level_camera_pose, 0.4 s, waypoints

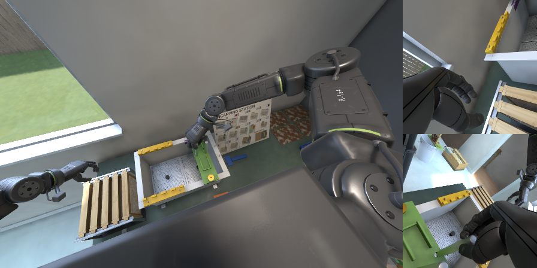R -20 506 267, -3 100 2, -77 -1 -64, 6, tips 11 27 104, 20 44 105, 5 48 105, -9 36 47, -18 35 43. L -459 568 161, 0 100 0, -27 0 -96, 25, tips 13 -21 105, 20 -58 105, 5 -58 105, -8 -34 56, -18 -33 50. Base. Head -19 57. Camera 864, 0 84 54, 100 0 0
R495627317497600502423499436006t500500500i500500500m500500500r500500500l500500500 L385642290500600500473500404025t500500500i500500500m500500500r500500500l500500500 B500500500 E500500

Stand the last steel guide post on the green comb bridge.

R495627317497600502423499436000t500509497i500499500m499491495l501499501 L385642290500600500473500404024m501500500r500500499l501500499
